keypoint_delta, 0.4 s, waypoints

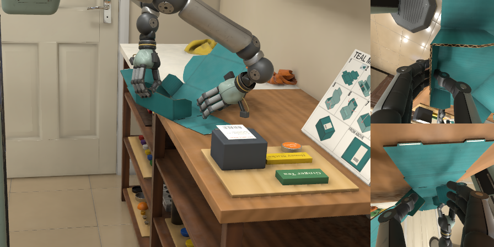R 114 553 1824, -54 67 51, -74 -8 -67, 60, tips 0 -40 145, 23 38 147, 0 38 146, -23 38 147. L -102 553 1957, 4 94 -33, 82 16 55, 0, tips 0 10 144, 23 -4 145, 0 -5 145, -23 -6 145. Base. Camera 1489, 2 32 95, 100 -5 0

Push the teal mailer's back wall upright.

R499512499503498504496497499t500500500i500500500m500500500r500500500 L503501503495500496495499496t500481491i500511495m500511495r500515492 B500500500
